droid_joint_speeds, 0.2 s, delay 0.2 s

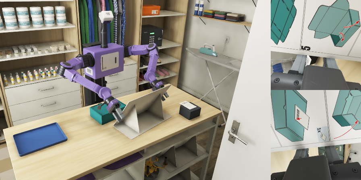R joints 109 60 54 91 -123 -33 -18, 700 -374 126, 82 -1 -57, 57 -1 82, 40. L joints 108 18 54 86 -119 -56 22, 705 76 125, 82 0 -58, -58 0 -82, 40. Torso joints 744. Base. Camera 1608 -1186 923, -63 64 -44, 70 71 4

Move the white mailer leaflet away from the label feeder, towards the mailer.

[0.05, 0.06, -0.05, -0.04, 0.09, 0.08, -0.17, 0.57, 0.02, 0.15, 0.00, 0.11, -0.06, 0.01, -0.03, 0.57, -0.003, 0.000, 0.000, 0.00]
